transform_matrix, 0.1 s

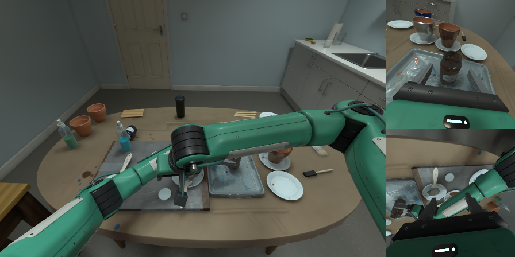R 464 77 1012, 32 27 -91, -27 95 19, 72. L 709 -146 847, 14 -91 -39, -99 -15 -1, 90. Camera 143 4 1446, 79 3 -62, 4 -100 0
right matrix: -0.908 -0.267 0.322 0.464 -0.182 0.945 0.271 0.077 -0.377 0.187 -0.907 1.012; gripper: 0.072
left matrix: 0.049 -0.989 0.139 0.709 -0.391 -0.147 -0.909 -0.146 0.919 -0.010 -0.394 0.847; gripper: 0.090

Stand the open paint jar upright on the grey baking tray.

right matrix: -0.908 -0.267 0.322 0.464 -0.182 0.946 0.270 0.076 -0.376 0.186 -0.908 1.012
left matrix: 0.062 -0.989 0.132 0.707 -0.507 -0.145 -0.850 -0.131 0.860 -0.014 -0.510 0.882
